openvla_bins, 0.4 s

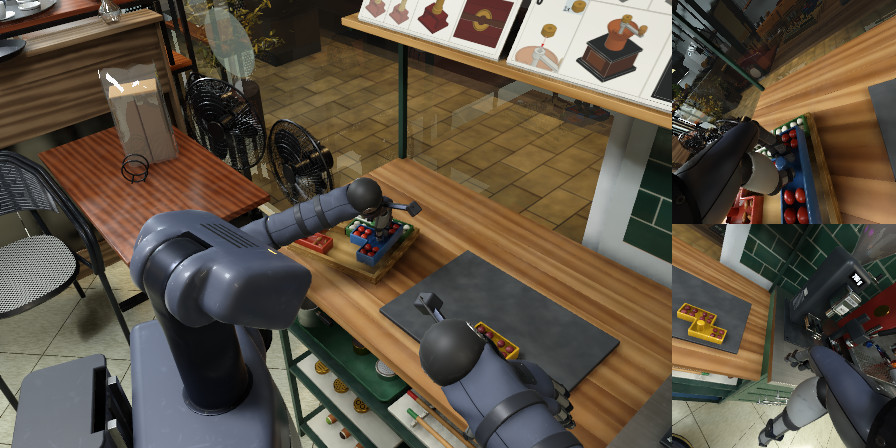R 233 260 745, 7 80 60, 95 -24 21, 96, tips 15 -12 123, 21 106 124, 4 106 125, -13 107 122, -28 104 102. L 108 22 1339, 1 74 67, -31 64 -70, 7, tips 15 -36 124, 24 -55 126, 6 -59 125, -10 -43 56, -22 -42 51. Base. Camera 1761, -7 -80 -60

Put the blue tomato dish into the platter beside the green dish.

128 128 128 128 128 128 255 128 128 128 128 128 128 128 128 128 128 128 128 128 128 128 129 141 137 128 130 129 0 128 128 128 128 128 128 128 128 128 128 128 128 128 128 128 128 128 128
